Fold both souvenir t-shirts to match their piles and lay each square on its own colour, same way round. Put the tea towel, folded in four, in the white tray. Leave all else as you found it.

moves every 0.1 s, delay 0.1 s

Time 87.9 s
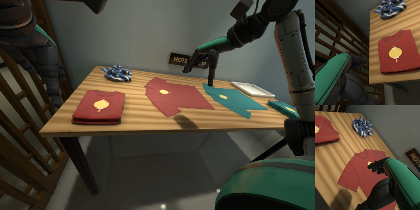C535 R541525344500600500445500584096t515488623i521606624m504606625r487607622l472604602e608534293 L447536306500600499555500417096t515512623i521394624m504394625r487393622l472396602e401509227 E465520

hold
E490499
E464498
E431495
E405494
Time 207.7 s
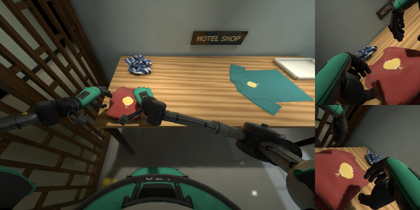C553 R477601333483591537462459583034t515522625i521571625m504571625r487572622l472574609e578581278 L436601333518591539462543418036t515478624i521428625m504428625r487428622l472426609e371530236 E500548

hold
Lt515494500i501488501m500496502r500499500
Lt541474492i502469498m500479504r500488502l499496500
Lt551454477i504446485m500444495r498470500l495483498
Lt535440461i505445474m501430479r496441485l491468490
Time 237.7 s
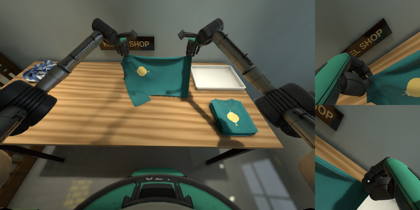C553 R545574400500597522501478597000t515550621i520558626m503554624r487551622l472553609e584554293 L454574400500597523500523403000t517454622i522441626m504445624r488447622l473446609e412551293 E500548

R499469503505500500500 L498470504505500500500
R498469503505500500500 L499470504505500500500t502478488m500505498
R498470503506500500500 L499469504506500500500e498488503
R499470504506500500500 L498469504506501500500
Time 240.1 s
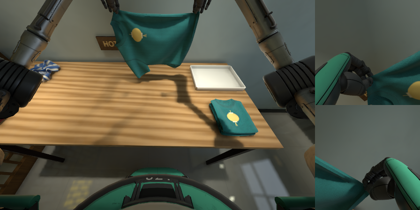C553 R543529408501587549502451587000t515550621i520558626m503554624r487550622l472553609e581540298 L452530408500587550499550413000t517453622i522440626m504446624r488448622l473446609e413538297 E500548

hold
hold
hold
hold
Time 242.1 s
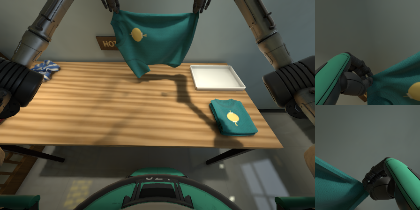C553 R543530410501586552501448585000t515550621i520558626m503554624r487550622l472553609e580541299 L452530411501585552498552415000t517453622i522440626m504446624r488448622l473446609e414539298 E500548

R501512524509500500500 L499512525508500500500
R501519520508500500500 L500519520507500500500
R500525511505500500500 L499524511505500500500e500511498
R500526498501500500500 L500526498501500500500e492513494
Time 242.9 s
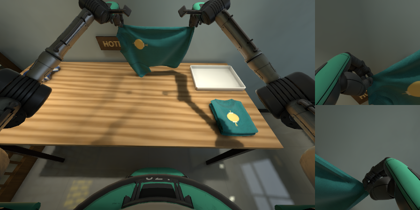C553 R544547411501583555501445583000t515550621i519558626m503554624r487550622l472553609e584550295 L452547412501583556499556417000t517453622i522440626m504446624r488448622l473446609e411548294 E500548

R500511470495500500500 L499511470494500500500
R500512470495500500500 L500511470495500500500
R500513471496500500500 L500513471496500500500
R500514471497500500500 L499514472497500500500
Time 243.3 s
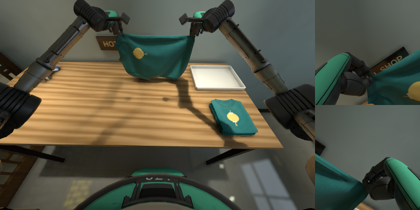C553 R543552398501586550501450586000t515550621i519558626m503554624r487550622l472553609e591555289 L452553399501586550499550414000t517453622i522440626m504446624r488448622l473446609e404552288 E500548

R500516472497500500500 L499516472497500500500
R500517473497500500500 L499517473
R500517473e516506485 L499518473497500500500e484505484
R500518474498500500500 L499519474e484503484
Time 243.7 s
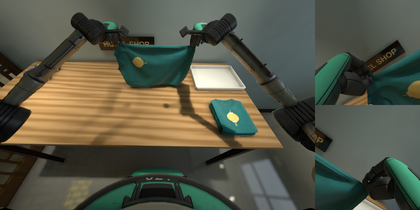C553 R543559386501588548501452588000t515550621i519558626m503554624r487550622l472553609e597559282 L451560387501588548499548412000t517453622i522440626m504446624r488448622l473446609e397555281 E500548

R501519474 L500519474
R500519474498500500500 L500519475498501500500
R500520475 L499520475
R500520475498500500500 L499520475
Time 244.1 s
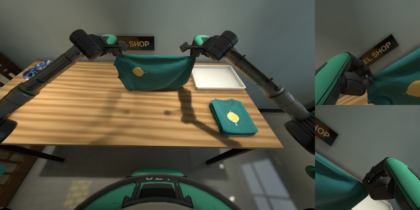C553 R543568375501589546501454589000t515550621i519558626m503554624r487550622l472553609e603562275 L451568376501589546498546411000t517453622i522440626m504446624r488448622l473446609e391557273 E500548

R500520475 L500520475
R500520475 L500520475
R500521475 L500521475
R500521475500500500500 L500522475500500501500
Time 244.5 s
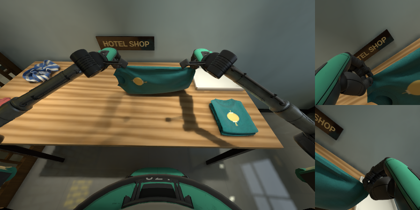C553 R543576364501589545501455589000t515550621i519558626m503554624r487550622l472553609e608564267 L451577365501589546498546411000t517453622i522440626m504446624r488448622l473446609e386559265 E500548

R500521476501500500500 L499522476
R500522476e510500482 L499522476500500500500
R500522476501500500500 L500522477501500500500
R500522477501500500500 L500522477
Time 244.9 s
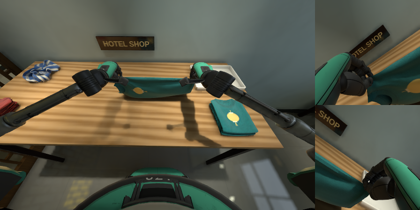C553 R543586354500588547501453588000t515550621i519558626m503554624r487550622l472553609e612565259 L451586355501588547498547412000t517453622i522440626m504446624r488448622l473446609e382560258 E500548

R500522477501500500500 L500522476501500500500
R500522477501500500500 L499522476502500500500e494497485
R500523476502500500500 L499523477e494497486
R500523476 L499523477501500500500e495499486
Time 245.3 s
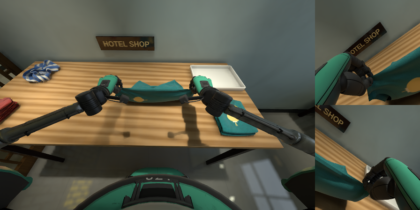C553 R543595344500587549501451587000t515550621i519558626m503554624r487550622l472553609e615566252 L451596345501587549498549413000t517453622i522440626m504446624r488448622l473446609e380559251 E500548

R500522476502500500500 L500523476502500500500e496500486
R500522477502500500500 L500523477502500500500
R500523477502500500500 L499523477502500500500
R500524477503500499500 L499524477503500500500
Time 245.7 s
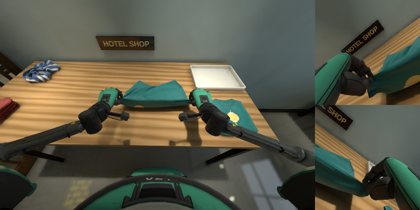C553 R543605334500586552501448586000t515550621i519558626m503554624r487550622l472553609e616566245 L450605335501586552498552414000t517453622i522440626m504446624r488448622l473446609e378559245 E500548

R500524477503500499500 L500524477503500500500
R500522477503500500500 L500523476503499500500
R500521476503500500500e501500489 L499521475503499500500
R500520474 L500520474502500500500
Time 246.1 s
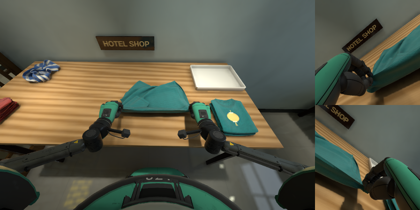C553 R543615324500583556500444583000t516551620i519557625m503554624r487550622l472553609e617567239 L450615325501583556499556417000t517453622i522440626m504446624r488448622l473446609e378561239 E500548

R500518474502501500500 L499518475
R500514478 L499515478501500500500
R500509484 L499510484
R500505492 L500505492
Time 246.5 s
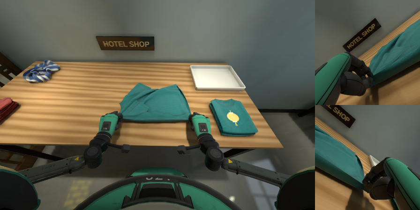C553 R543621315501582557501443582000t516551620i519557626m503554624r487550622l472553609e617568235 L450621316501582557499557418000t517453622i522440626m504446624r488448622l473446609e378561236 E500548

hold
L500500500
hold
hold
hold
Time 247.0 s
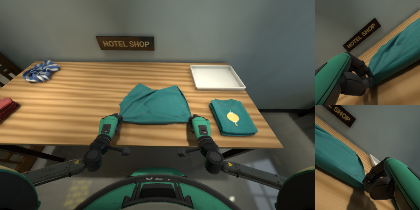C553 R543621315501582557501443582000t516551620i519557626m503554624r487550622l472553609e617568234 L450622315501582557499557418000t517453622i522440626m504446624r488448622l473446609e378561235 E500548

hold
R501499500499500500500t503515492i501483493m501494498r500501500 L499499500499500501500t501480490i498518493
R503498500498500500500t501504497i501489496m501498499r500503500l500503500 L498498500498500501500t500491496i498512496m501501500r500497500l500497500
R503498500497500500500t500487503i501501499m501505501r500508500l500507500 L497498500497500500500t498508501i499502498m500494501r500492500l500495500
R503498500497500500500t499485504i499501500m501504501l500506500 L497498500497500500500t498512503i500501500m500496502r500493500l500495500
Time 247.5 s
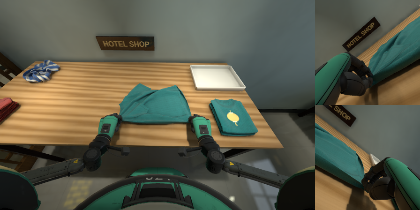C553 R544621315501584555501445584000t516549620i522557625m504555624r487554621l472556609e617567235 L449621315501584555498555416000t517454622i521441626m504444624r488445622l473443609e377560236 E500548

R503498500497500500500t498478505i499507500m500510501r500510500l500507500 L497498500497500500500t498519503i500494500m500490502r500492500l500494500
R503498500497500500500t499489502i500503500m500504500r500504500 L497499500497500500500t499511502i500496501m500496501r500497500l500495500
R503498500497500500500t500491501i500507500m500507500r500507500l500508500 L497499500497500500500t500509500i500493500m500493500r500493500l500491500
R503498500497500500500t500499500i500502500m500501500r500502500l500504500 L497498500497500500500t501500500i500499500m500500499r500498500l500496500
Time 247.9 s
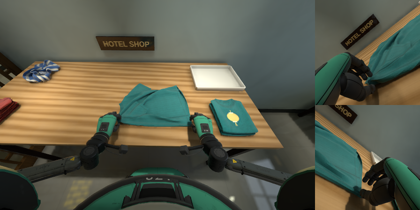C553 R545620314501586551501449586017t515531625i521562625m504563625r487562622l472564609e619565235 L448621315501586551498551414019t515471625i521437626m504437626r488437622l473436609e376558236 E500548

R503495501495500500500t500494500i500507500m500506500r500507500l500508500 L497495501495500500500t500505500i500495500m500495500r500493500l500493500
R503491501493500500500t500499500i500502500m500501500r500502500l500502500 L497491502493500500500t500501500i500499500m500498500r500498500l500498500
R503486503489500500500t500493500i500507500m500506500r500507500l500507500 L497486504489500500500t500507500i500493500m500493500r500493500l500493500
R503484504486500500500t500498500i500501500m500502500r500502500l500502500 L497483505486500500500t500501500i500499500m500499500r500499500l500499500
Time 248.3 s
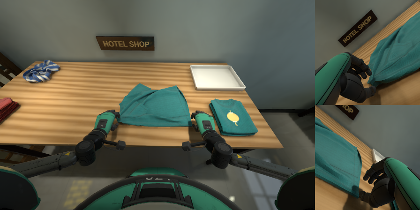C553 R546617315501591542501458591026t515527625i521568625m504567625r487568622l472570609e621561237 L447618316501591542499542409027t515474624i521433626m504432625r488432622l473430610e375553238 E500548

R503483507484500500500t500493500i500506500m500507500r500507500l501507500 L498481507485500501500t500506500i500494500m500494500r500494500l500494500
R502485508484500500500t500492500i500508500m500508500r500508500l501508500 L501481509485501501500t500508500i500492500m500492500r500492500l500492500
R500488510487500500500 L508483512487504500500
R498491511490500500500 L514486516489507500500
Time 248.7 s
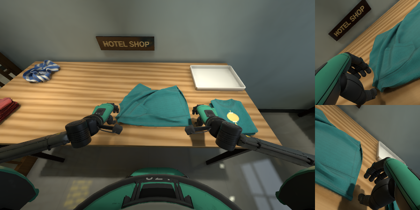C553 R547611317501598521502479598043t515518625i521576625m504576625r487577622l473579609e621557242 L447611319500598522496522403043t515482625i521424626m504424625r487423622l472421610e374549242 E500548

R496494511492499501500 L518489518492510500500
R496496511494499501500 L521492519494511500500
R496498512495500500500 L522495518495511501500
R496499512495500500500 L522497517496510501500e513515524
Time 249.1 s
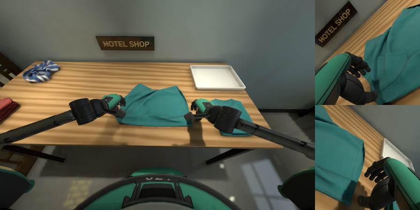C553 R546609322500599512501488599045t515517625i521577625m504577625r487578622l473580609e619561247 L456607327502599511481512403046t515484625i521422626m504422625r487422622l472420610e379557250 E500548

R495501512496500500500 L522500517496510501500e514514524
R495503511496500500500 L523502516496509501500
R494504511497500500500 L524504515497508501500
R494506510497500500500 L523505513497508501500
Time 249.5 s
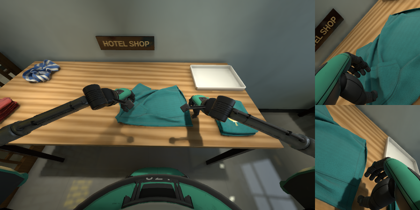C553 R543610327500600505501495600045t515517625i521577625m504577625r487578622l473580609e615565252 L466608333501600505468505406046t515484625i521422626m504422625r487422622l472420610e386563260 E500548

R495506508 L518505510498506500500
R496504505499500500500 L513504507499504500500
R497501502 L507503503500502500500
R499500501
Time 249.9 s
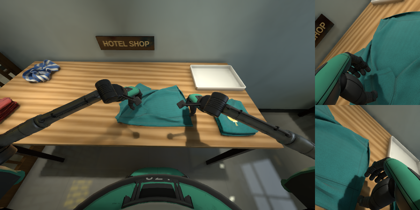C553 R541612329500600503501497600045t515517625i521577625m504577625r487578622l473580609e612568254 L472610336501600503461503408046t515484625i521422626m504422625r487422622l472420610e390566265 E500548

R500500500
hold
hold
R499502500 L500503501
R498506500e499500501 L500506501
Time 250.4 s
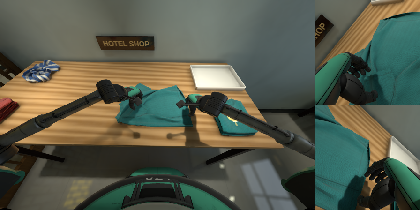C553 R541612329500600503501497600045t515517625i521577625m504577625r487578622l473580609e612568254 L472610336501600503461503408046t515484625i521422626m504422625r487422622l472420610e391567265 E500548

R497509499 L500510500
R496511499 L500513500
R495513498 L500515500
R495513499 L500515500
